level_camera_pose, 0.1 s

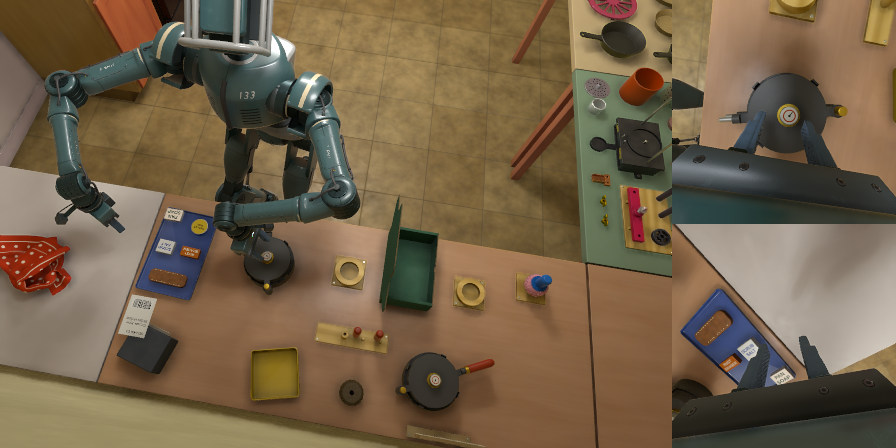R -632 1209 494, 9 99 -10, -79 13 60, 42. L -186 1212 423, 33 94 -7, -24 1 -97, 50. Base. Camera 1335, 2 92 38, 100 -3 0
R342802374509599490421513560042 L454803356533594493476501403050 B500500500

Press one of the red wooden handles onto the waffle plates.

R341802372523597489439523576042 L447802362529595488452503412050
